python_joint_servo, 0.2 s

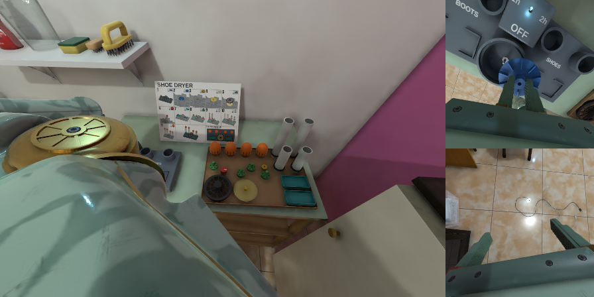R joints -21 -4 50 31 120 21 116, -203 -389 499, -41 -35 -84, -84 49 21, 110. L joints 82 141 -110 118 107 -70 57, 48 584 925, 0 -2 -100, 89 -45 1, 19. Torso joints 357. Base. Head 50 49. Camera 109 60 1391, 43 50 -75, 76 -65 0
right.servo_j([-0.364, -0.076, 0.879, 0.545, 2.103, 0.374, 2.028])
right.gripper.move(0.110)
left.servo_j([1.425, 2.463, -1.925, 2.054, 1.861, -1.216, 1.002])
left.gripper.move(0.019)
torso.move(0.357)
base.move(0.000, 0.000, 0.000)
head.move(0.867, 0.851)

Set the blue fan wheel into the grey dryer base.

right.servo_j([-0.372, -0.084, 0.877, 0.569, 2.133, 0.382, 1.993])
left.servo_j([1.347, 2.448, -1.965, 1.950, 1.904, -1.087, 0.875])
left.gripper.move(0.000)
torso.move(0.355)
